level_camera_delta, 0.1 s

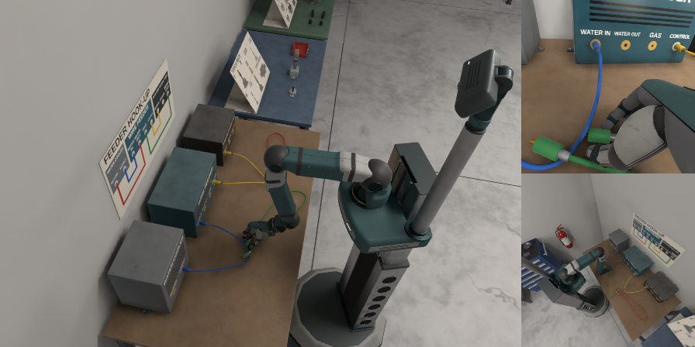R 3 1573 987, -39 83 -40, -71 0 71, 14, tips 17 26 125, 15 66 126, 6 43 74. Base. Camera 2438, 3 75 66, 100 -4 0

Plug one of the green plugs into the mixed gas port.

R500503501500500500492t499505499i500495500m500500500 B500500500
